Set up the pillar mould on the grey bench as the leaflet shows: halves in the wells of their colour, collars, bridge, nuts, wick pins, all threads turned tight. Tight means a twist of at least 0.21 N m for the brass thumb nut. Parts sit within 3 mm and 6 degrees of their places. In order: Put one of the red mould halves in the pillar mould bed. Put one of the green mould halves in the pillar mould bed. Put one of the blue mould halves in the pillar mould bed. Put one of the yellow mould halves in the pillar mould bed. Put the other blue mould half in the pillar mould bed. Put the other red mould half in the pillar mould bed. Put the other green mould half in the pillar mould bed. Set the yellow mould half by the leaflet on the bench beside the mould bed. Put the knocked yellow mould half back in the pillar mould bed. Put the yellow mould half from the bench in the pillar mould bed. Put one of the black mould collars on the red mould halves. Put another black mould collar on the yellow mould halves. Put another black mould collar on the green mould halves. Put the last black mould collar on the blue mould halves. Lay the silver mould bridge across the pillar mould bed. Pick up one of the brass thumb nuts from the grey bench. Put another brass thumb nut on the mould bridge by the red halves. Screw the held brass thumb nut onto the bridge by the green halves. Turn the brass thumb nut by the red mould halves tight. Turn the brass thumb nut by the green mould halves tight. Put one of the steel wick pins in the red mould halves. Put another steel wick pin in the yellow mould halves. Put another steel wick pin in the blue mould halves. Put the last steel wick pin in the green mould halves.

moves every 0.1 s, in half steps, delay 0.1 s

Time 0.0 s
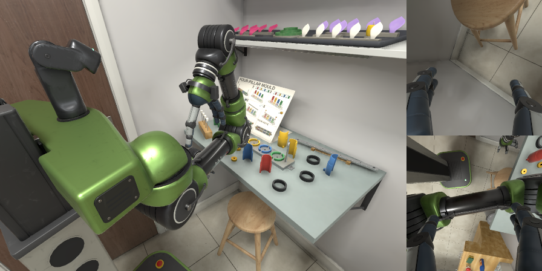C532 R496571371500600500561500579126t500425646i512574647m488574647e522596407 L487726477538588529448546428126t500575645i512426647m488426647e409678418

R498500499 L498498499
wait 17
Rt500501500i500499500m500499500 L496500498503502499500t500499500i500501500m500501500
Rt500509500i500491500m500491500 L486510493508514497500t500491500i500509500m500509500
Rt500512500i500488500m500488500 L468522483516532495500t500488500i500512500m500512500
R497498496t500511500i500489500m500489500 L442534472525552495500t500489500i500511500m500511500
Rt500510499i500490499m500490499 L420540463533570497500t500489500i500511500m500511500
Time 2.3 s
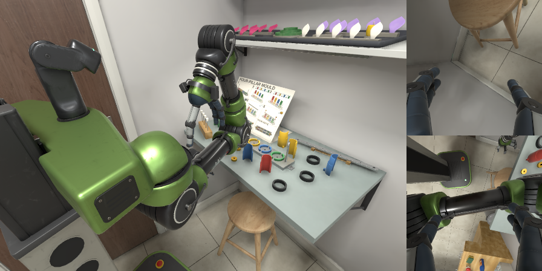C532 R496571371500600500561500579112t500434646i512564647m488564647e522596407 L485728475542586530442551436113t500566646i512436647m488436647e404680413

Rt500511500i500489500m500489500 L400538450538582504500t500489500i500511500m500511500
Rt500511500i500489500m500489500 L387534441540590510500t500489500i500511500m500511500
Rt500512500i500488500m500488500 L377528433541594517500t500489500i500511500m500511500
Rt500511500i500489500m500489500 L368520429537596524500t500489500i500511500m500511500
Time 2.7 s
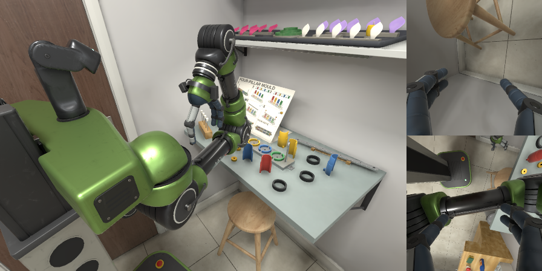C532 R496571371500600500561500579091t500445646i512553647m488553647e522596407 L472733469553581526424559472091t500555646i512446647m488446647e391684403

Rt500511500i500489500m500489500 L360512427535596532500t500489500i500511500m500511500
Rt500511500i500488500m500488500 L355506427532594537500t500489500i500511500m500511500
Rt500512500i500488500m500488500 L349498430530590543500t500489500i500512500m500512500
Rt500512500i500488500m500488500 L347488434527588548500t500488500i500512500m500512500
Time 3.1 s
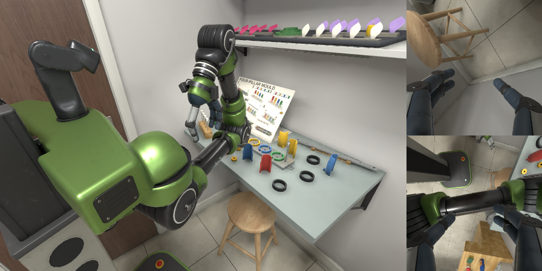C532 R496571371500600500561500579065t500458646i512541647m488541647e522596407 L450736457551585514416547526066t500542646i512459647m488459647e373683386

Rt500512500i500488500m500488500 L345478439524584553500t500488500i500512500m500512500
Rt500504499i500497499m500497499 L348470445522580557500t500494500i500504500m500504500
Rt500515496i500488497m500488497 L357464455520572556500t500490497i500508498m500508498
Rt500503500i500498500m500498500 L371462462517564554500t500496500i500504500m500504500
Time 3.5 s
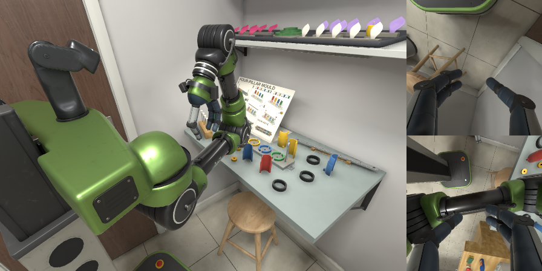C532 R496571371500600500561500579040t500471645i512528646m488528646e522596407 L422733446528596506433515573041t500529646i512471647m488471647e355675369

Rt500514496i500489498m500489498 L393464471513550545500t500492498i500506499m500506499
Rt500498501i500500501m500500501 L420468481509538534500t500481494i500515496m500515496
Rt500507498i500494499m500494499 L451478490507524522500t500497500i500502500m500502500
Rt500495502i500502501m500502501 L474488493t500489497i500510498m500510498
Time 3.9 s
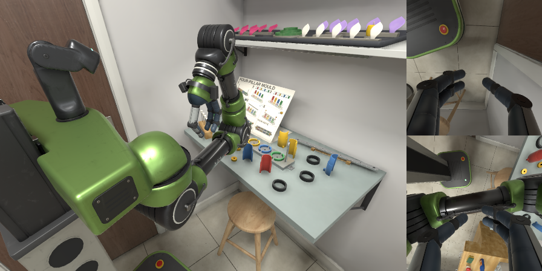C532 R496571371500600500561500579024t500480643i512521645m488521645e522596407 L405728442507599508455496589017t500516642i512481645m488481645e347669361

Ri500502501m500502501 L490496497502504505500t500510503i500494502m500494502
Rt500495502 Lt500508503
Lt500510503
Li500497501m500497501
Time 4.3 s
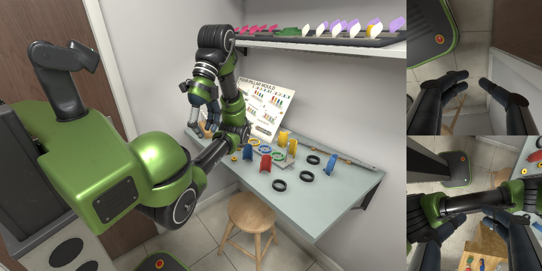C532 R496571371500600500561500579029t500477645i512522646m488522646e522596407 L403727442504600509458493590025t500521645i512479646m488479646e347669361

hold
hold
hold
R497498496
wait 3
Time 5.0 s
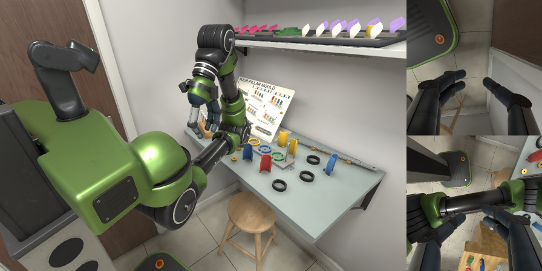C532 R496571370500600500561500579030t500476645i512523646m488523646e522596407 L403727442504600509458493590030t500524646i512477647m488477647e347669361

R499500497
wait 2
R499498497 L498498499
R499494497 L498492499
R499486497e500488500 L498486499e501486498
R499478497e500478500 L501478498e502476501
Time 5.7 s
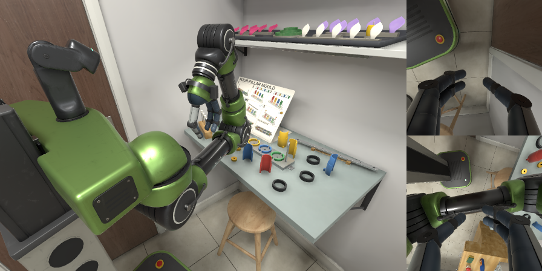C532 R496570370500600500561500579030t500476645i512523646m488523646e522596407 L403726442504600509458493590030t500524646i512477647m488477647e347669361

R499468497e500470500 L501468498e502466501
R499460497e500462500 L501460498e502460501
R498452499e500454500 L498452499e501452498
R498444499e500446500 L498444499e501446498
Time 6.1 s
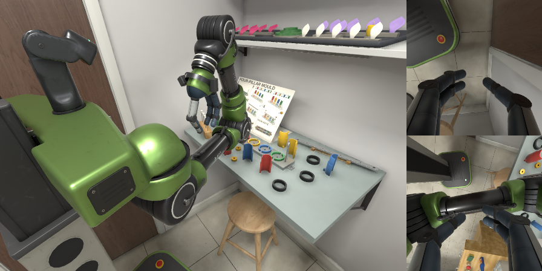C532 R496565370500600500561500579030t500476645i512523646m488523646e522592407 L403721442504600509458493590030t500524646i512477647m488477647e347664361

R498436499e500438500 L498436499e501444498
R499432497e500434500 L501432498e500444500
R499434497e500434500 L501434498e502444501
R499436497e500438500 L501436498e502444501
